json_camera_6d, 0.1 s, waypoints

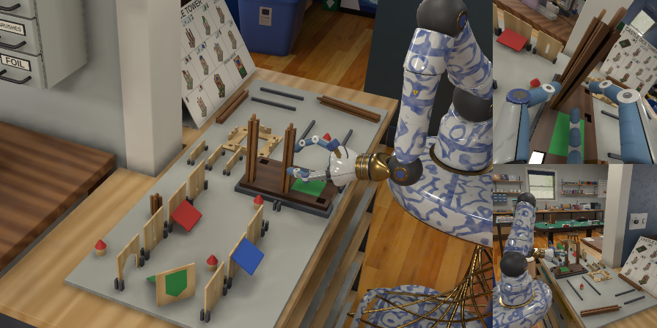R 121 0 1566, -87 -4 49, 44 -49 75, 50, tips 0 -33 146, 29 17 146, -29 17 146. Base. Camera 991, 4 -82 -57
{"arm": {"position": [0.121, 0.000, 1.566], "rotation": [-0.204, -0.873, -0.442, 0.445, -0.485, 0.753], "gripper": 0.050, "thumb": [0.000, -0.033, 0.146], "index": [0.029, 0.017, 0.146], "middle": [-0.029, 0.017, 0.146]}, "base": [0.000, 0.000, 0.000]}

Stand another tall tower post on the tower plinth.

{"arm": {"position": [0.139, -0.058, 1.530], "rotation": [-0.165, -0.962, -0.218, 0.500, -0.272, 0.822], "gripper": 0.042, "thumb": [0.000, -0.031, 0.146], "index": [0.027, 0.016, 0.147], "middle": [-0.027, 0.016, 0.146]}, "base": [0.000, -0.001, 0.000]}
